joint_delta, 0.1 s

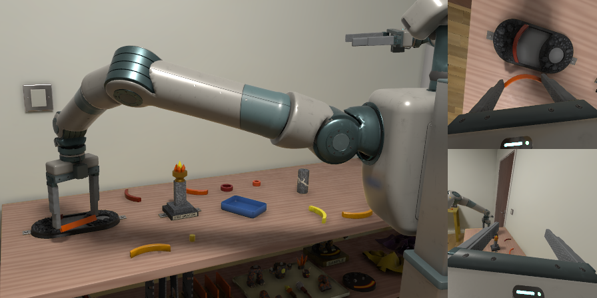R joints 84 40 -42 116 -81 45 1, 557 -8 543, 26 96 -7, 96 -26 8, 128. L joints 4 109 -41 75 -59 61 11, 344 834 65, 2 1 -100, 66 -75 0, 103. Torso joints 634. Base. Camera -807 608 552, 96 -15 -25, -15 -99 2

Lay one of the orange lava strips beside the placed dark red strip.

R500500501499501500499500 L429480590454490529647492 B500500500
